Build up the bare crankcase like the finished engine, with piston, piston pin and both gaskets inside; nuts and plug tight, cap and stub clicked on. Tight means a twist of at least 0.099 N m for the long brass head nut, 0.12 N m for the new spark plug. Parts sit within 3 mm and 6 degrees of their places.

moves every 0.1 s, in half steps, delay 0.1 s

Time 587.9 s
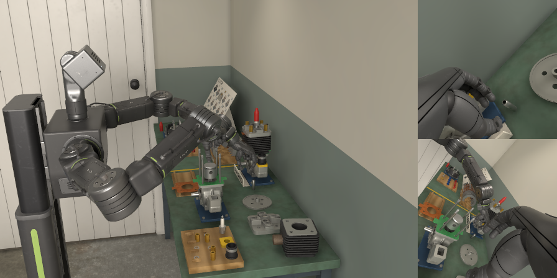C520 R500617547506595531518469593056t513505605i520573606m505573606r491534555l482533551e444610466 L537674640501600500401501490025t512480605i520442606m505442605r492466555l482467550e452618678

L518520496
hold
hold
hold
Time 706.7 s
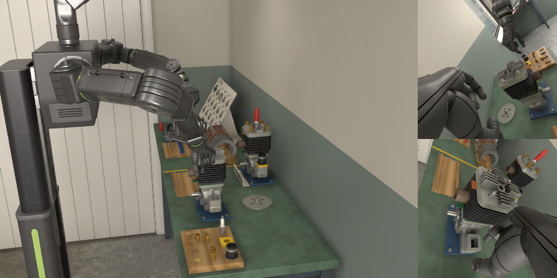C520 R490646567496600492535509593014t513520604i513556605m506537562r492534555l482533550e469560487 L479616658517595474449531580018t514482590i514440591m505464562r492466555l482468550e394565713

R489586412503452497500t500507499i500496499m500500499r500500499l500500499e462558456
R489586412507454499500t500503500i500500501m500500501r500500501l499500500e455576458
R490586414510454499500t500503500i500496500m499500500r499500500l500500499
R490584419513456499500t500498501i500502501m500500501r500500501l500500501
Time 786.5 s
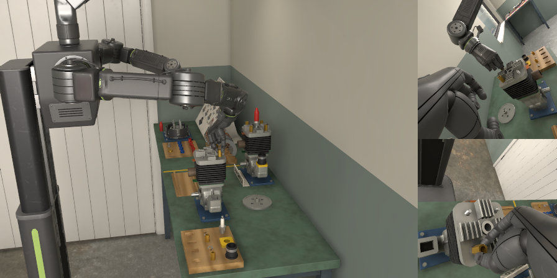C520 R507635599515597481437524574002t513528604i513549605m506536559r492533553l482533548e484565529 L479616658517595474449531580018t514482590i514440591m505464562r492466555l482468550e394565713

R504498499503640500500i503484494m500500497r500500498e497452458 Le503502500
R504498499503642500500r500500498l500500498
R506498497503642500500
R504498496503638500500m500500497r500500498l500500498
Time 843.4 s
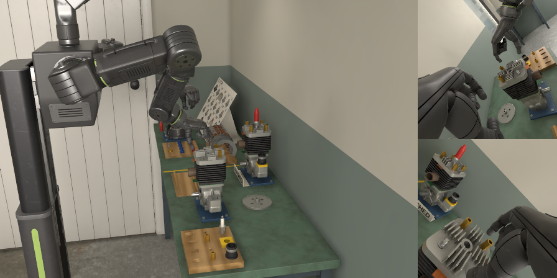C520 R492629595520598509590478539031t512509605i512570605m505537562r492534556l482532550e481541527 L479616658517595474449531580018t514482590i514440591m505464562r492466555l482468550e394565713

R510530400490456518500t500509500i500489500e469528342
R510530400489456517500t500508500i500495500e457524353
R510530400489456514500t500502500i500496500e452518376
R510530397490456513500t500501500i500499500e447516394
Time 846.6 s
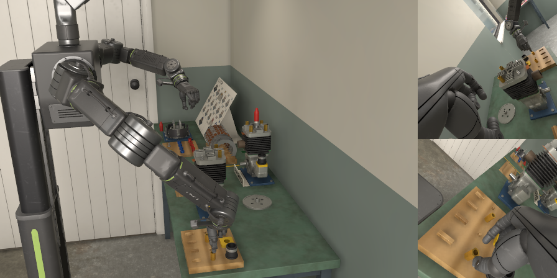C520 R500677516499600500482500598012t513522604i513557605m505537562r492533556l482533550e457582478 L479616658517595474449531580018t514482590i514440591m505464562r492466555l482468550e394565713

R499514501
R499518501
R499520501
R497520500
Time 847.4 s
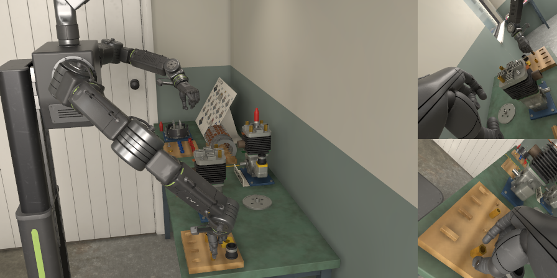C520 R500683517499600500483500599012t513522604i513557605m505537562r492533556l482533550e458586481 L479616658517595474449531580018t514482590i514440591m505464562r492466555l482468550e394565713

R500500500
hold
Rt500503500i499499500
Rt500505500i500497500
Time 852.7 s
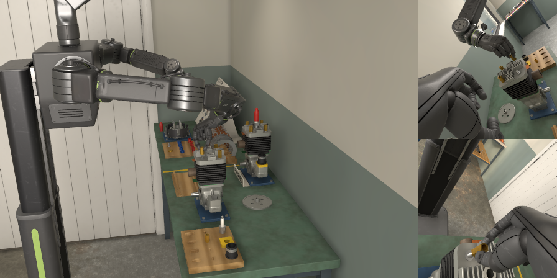C520 R492632595497600499411497545002t513530604i513551605m505537555r492535548l482534544e483567525 L479616658517595474449531580018t514482590i514440591m505464562r492466555l482468550e394565713

hold
hold
R499502496501498501500
R499506496
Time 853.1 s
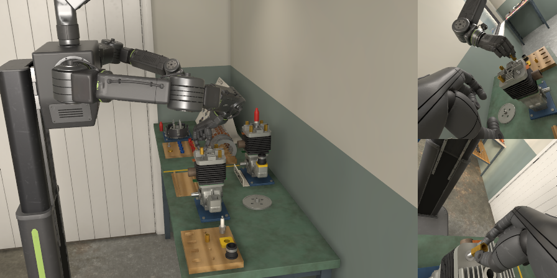C520 R492632595497600499411497545002t514530604i513551605m505537555r492535548l482534544e483567525 L479616658517595474449531580018t514482590i514440591m505464562r492466555l482468550e394565713

R500510497
R499510499
R499508499
R497508497
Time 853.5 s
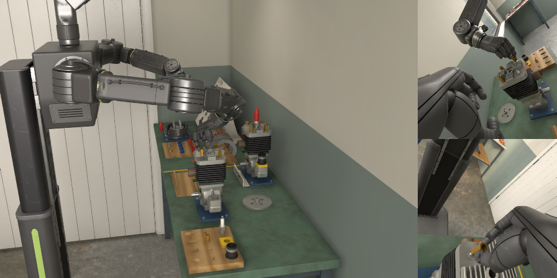C520 R492633595496600500411496545002t514530604i513551605m505537555r492535548l482534544e483569526 L479616658517595474449531580018t514482590i514440591m505464562r492466555l482468550e394565713

R497506497
R497506497
hold
hold
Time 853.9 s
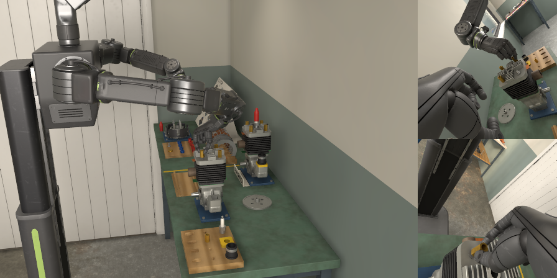C520 R492635596496600500411497545002t514530604i513551605m505537555r492535548l482534544e483569526 L479616658517595474449531580018t514482590i514440591m505464562r492466555l482468550e394565713

Rt500506499i501493498
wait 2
R496500496497546492500t500511496i501489496e496482459
R494502497491592486500t501516494i503484494m500500499l500500499
R493500499486628483500t501516494r499501499e490436425
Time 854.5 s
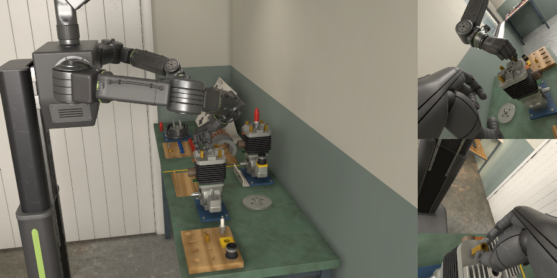C520 R492635595500600497422502563001t513530604i513551605m505537554r492535548l482534544e483567520 L479616658517595474449531580018t514482590i514440591m505464562r492466555l482468550e394565713

R494500500483636486500t502516494i503484494m500501499l500501499
R497500503484628490500t504516494m500501499
R499500504486618494500e496380541
R500500503484610499500e493380569
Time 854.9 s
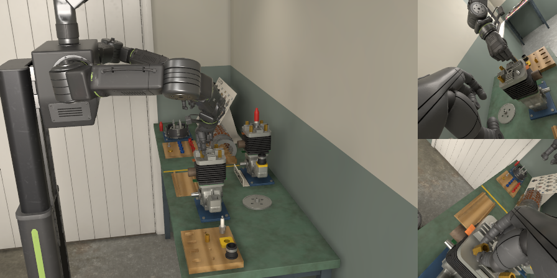C520 R492635596501599486488514598002t511529604i515549604m505538553r491536548l482535543e482550517 L479616658517595474449531580018t514482590i514440591m505464562r492466555l482468550e394565713

R500500500483606503500e494420562
R500500500484606504500e500484525
R500500497490616504500t506518493r500500499e507540490
R503500494494628503500
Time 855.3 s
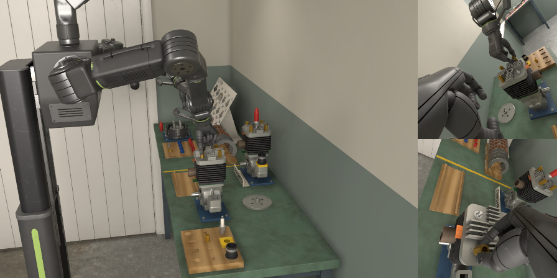C520 R492635596487597480548524584002t510529604i515549604m505538553r491536547l482535543e481543523 L479616658517595474449531580018t514482590i514440591m505464562r492466555l482468550e394565713

R503498492499636501500
R501498493499640499500t507519493i501487495
R499500493499640499500e509524540
R497500492499640499500e507510555
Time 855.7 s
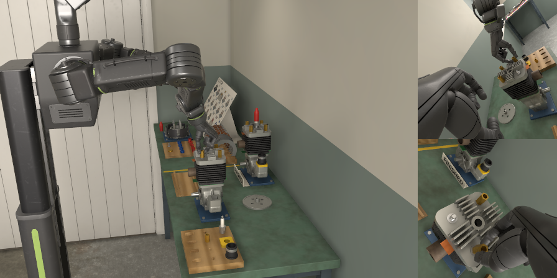C520 R492635595476597495594524522002t513529605i514549604m505538553r491536547l482535543e483549526 L479616658517595474449531580018t514482590i514440591m505464562r492466555l482468550e394565713

R497500492500640500500e503492568
R496500493500638500500t503516494i501489496e500488568
R496498493500606500500t501507498i501495499e499494552
R497498494497562500500t499500500i501500500e497492534
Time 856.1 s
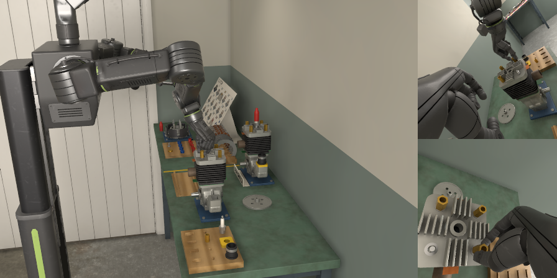C520 R492635595480597514583524449003t514528605i513549604m506538553r491536547l482535543e483548536 L479616658517595474449531580018t514482590i514440591m505464562r492466555l482468550e394565713

R499490496499512501500t500499500i501501500e494476520
R499482499499474501500t500499500i500502500e494470503
R500480500503432506500t500499500i499503500e496474476
R501488501503396511500t500497499i499503500e500496449
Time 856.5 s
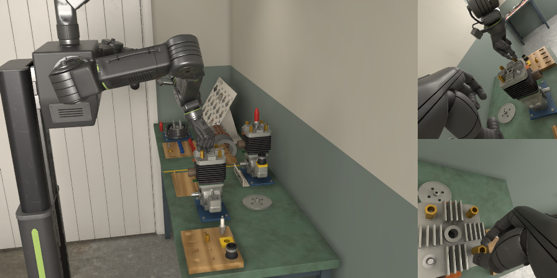C520 R492633595478597512586525454006t514526605i514552605m506538553r491536547l482535543e482543537 L479616658517595474449531580018t514482590i514440591m505464562r492466555l482468550e394565713

R501494501503374511500i500502500e500504441
R500498503501366507500t500497499i500502500m500500502r500499504l501498502
R499498504501364501500t499498500m500500505r500499503l500499502e497500458
R494500506503362500500i499502500r500498506l500498504
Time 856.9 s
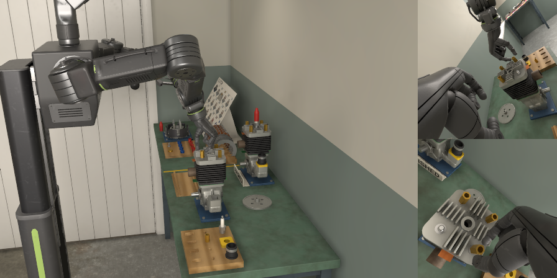C520 R493632595473596489588530536011t513522604i514555605m506538556r491535550l482534545e482544527 L479616658517595474449531580018t514482590i514440591m505464562r492466555l482468550e394565713

R494498506503362500500m500500505r500500503e497500475
R493500504501362501500i499501501m500499502r500500503l500500501e499504482
R493498501500364500500m500500502r500500502l501500501
R493498501501364499500m500500502l501500501
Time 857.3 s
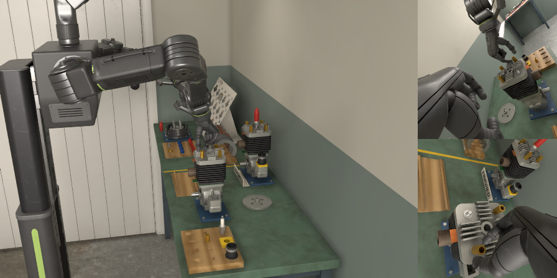C520 R492632596486595473542530585012t513522604i513556606m506537559r491534553l481533547e482544524 L479616658517595474449531580018t514482590i514440591m505464562r492466555l482468550e394565713

R493498499507362499500r500500502
R493500496513362501500l500500501
R493504493511362503500m500500501r500500501l500500501e506574489
R493512493508364503500t500502500i500497500m500499502l500500502e507562518
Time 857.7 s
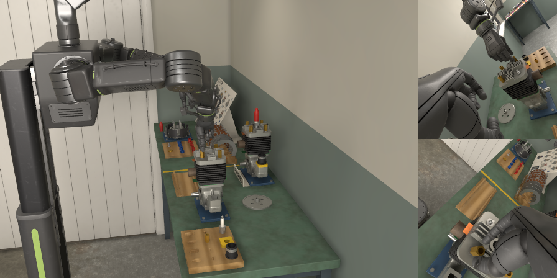C520 R492633596508597476466526591012t513522604i513556606m506537561r491534555l482533548e483555520 L479616658517595474449531580018t514482590i514440591m505464562r492466555l482468550e394565713

R493514496504380501500t500505500i501494500
R494514497501402501500i501494500
R494506497500438500500t500505500i501493500
R496502496500468500500t500505500i501494500
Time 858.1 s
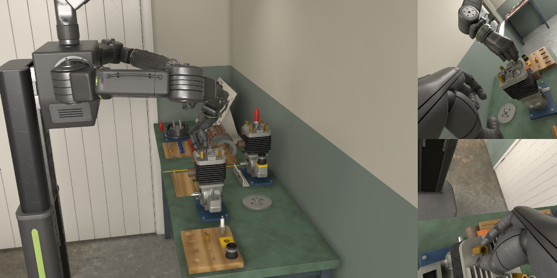C520 R491635596519597486419524554005t513526605i513550606m506536563r491534555l482533550e483562525 L479616658517595474449531580018t514482590i514440591m505464562r492466555l482468550e394565713

Rt500502499i500497499
R499500496t500509497i501491496m500500498r500500499l501500499
Rt501516494i502484493m500500497r500500497l501500498
R499500499500504500500t502518493i503482492
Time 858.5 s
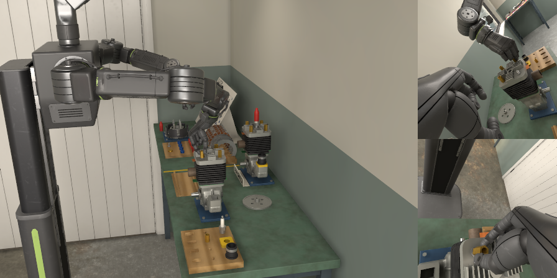C520 R491635596520597487417524550003t513527604i513549605m506537561r491534554l482533549e483562525 L479616658517595474449531580018t514482590i514440591m505464562r492466555l482468550e394565713

R500500500499538499500m500500497l501500498
R500500500499584499500m500500497r500500498l500500498e496478473
R503498500500620497500t502518494r500500498
R504498499501636499500m500500497r500500498l500500498e493448467
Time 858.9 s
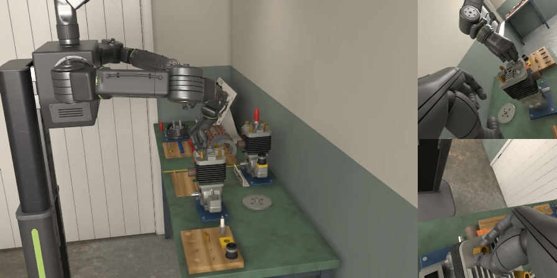C520 R491635596514597479442525578003t512527604i514548605m506537558r492534552l482533547e483559522 L479616658517595474449531580018t514482590i514440591m505464562r492466555l482468550e394564713

R506498497501640499500
R506500497503642500500m500500497r500500498l500501498
R504498496501642499500e496460504
R504500493501640499500
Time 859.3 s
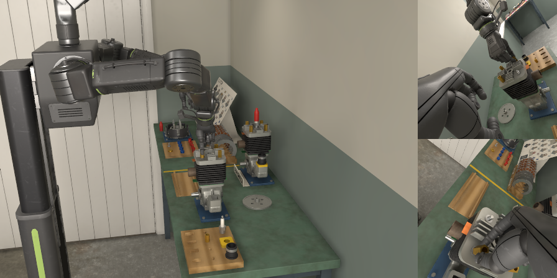C520 R492635596494597476520525595002t511528604i514549605m506537555r492534549l482534545e482549520 L479616658517595474449531580018t514482590i514440591m505464562r492466555l482468550e394565713

R504500493501640499500t504517494i503482493m500501498r500501498l500501498
R503500492501642499500
R501498490501642499500e507520527
R501500490500642497500e507510544
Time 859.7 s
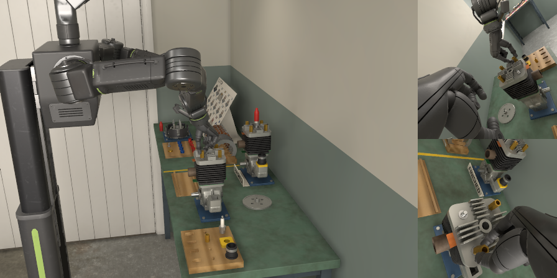C520 R492635596478597489584525549003t512528604i513549606m506538553r492535548l482535543e482551521 L479616658517595474449531580018t514482590i514440591m505464562r492466555l482468550e394565713

R499500490499640499500e507502558
R496500490499640499500r500501499e503480576
R496500490497642500500e497460591
R496500490497638500500t502514495i502484494e495466585
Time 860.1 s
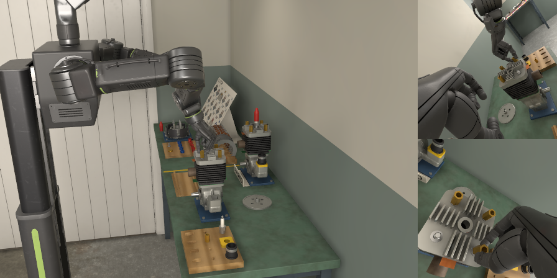C520 R492635595477597509592525470003t513528604i514549606m506538553r492536547l482535543e483549533 L479616658517595474449531580018t514482590i514440591m505464562r492466555l482468550e394565713

R494498492497606500500t501506498i501494498
R494498494499562499500t499500500i500501500r500499501
R496490496500512500500t500499500i500502500
R497482497500472500500t500499500i500502500
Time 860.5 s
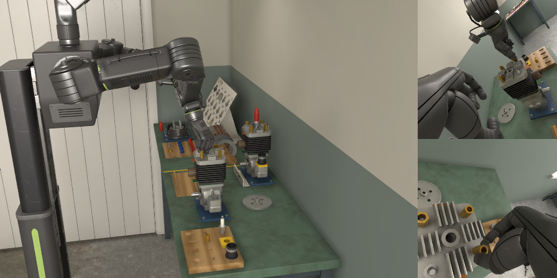C520 R492635595483597517568524431006t513526605i513550606m506538553r492535547l482535543e482547539 L479616658517595474449531580018t514482590i514440591m505464562r492466555l482468550e394565713

R501480499503428506500t500498500i500502500
R503488503506392508500t500496500i500505500m500500501e498486453
R504496504504368510500t500497500m500500502r500500503l500499501e498490445
R501498504503358506500m500499506r500499503l500498504
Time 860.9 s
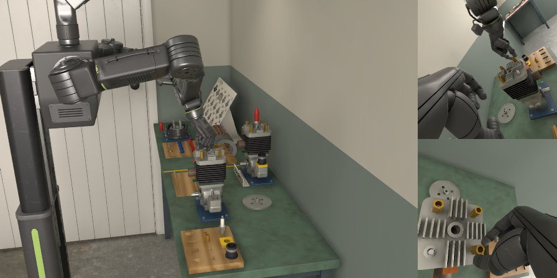C520 R492633595472596507593528476011t513523605i513555606m506538554r492535548l482535543e482544533 L479616658517595474449531580018t514482590i514440591m505464562r492466555l482468550e394565713

R499498504501356501500m500500505r500501504l500499503e496492456
R496498504501356501500m499500505r500499505l501499505
R494498506503356500500m499500502
R494498506503356500500m500500502l501500503e501526465
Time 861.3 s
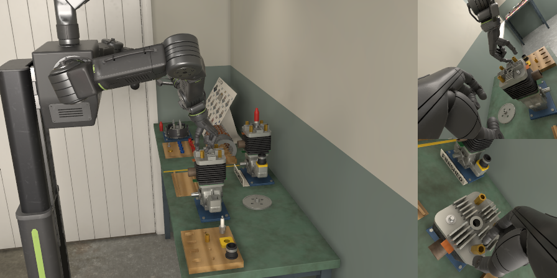C520 R492633596475595483578530555012t513523604i513556606m505537559r492534554l482533548e482543526 L479616658517595474449531580018t514482590i514440591m505464562r492466555l482468550e394565713

R494498503503356500500m500500502r500500502
R494500500501356499500l500500501
R493500499506356500500
R492500497511356500500m500500501
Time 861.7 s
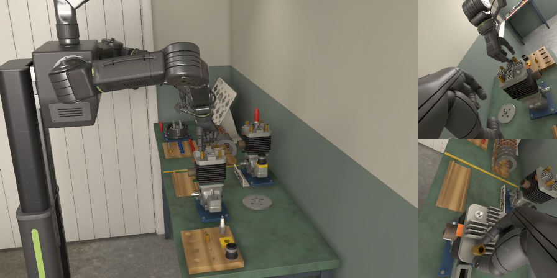C520 R492633596497596471509530595012t513523604i513556606m505537561r492534556l482533550e482549521 L479616658517595474449531580018t514482590i514440591m505464562r492466555l482468550e394565713

R492504494511356503500
R493512493508356503500t500502500i500497500e507564518
R492514494504374501500t500505500i500493500e507548538
R494512497503400500500e506530537
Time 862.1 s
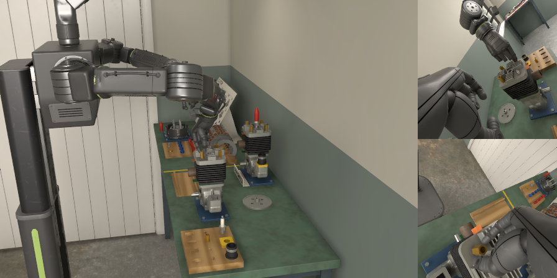C520 R492634595516597481434524571009t513524605i513554606m505537562r492534556l482533550e483560522 L479616658517595474449531580018t514482590i514440591m505464562r492466555l482468550e394565713

R496506499501438501500t499505500i500493500
R497504497500468500500t500501500
Rt500507498i501492497r500500499
Rt501514495i503486494m500500498r500500497l500500498
